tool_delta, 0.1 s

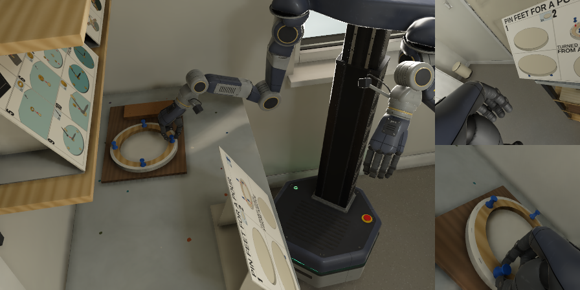R -225 1037 1138, -3 100 -2, -95 -3 -31, 6, tips 15 32 124, 16 62 126, 7 45 64, -10 42 57, -22 42 52. L 358 799 744, 0 100 0, 55 0 83, 45, tips 15 -17 124, 21 -77 125, 4 -77 125, -13 -77 121, -27 -79 109. Base. Camera 1088, -4 69 72, 100 5 0

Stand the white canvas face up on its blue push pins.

R502501472500500499516t500489500i499511499m500501504r500498506l501498505 L511504519500500500499t500500500i500500500m500501500l500500500 B500500500
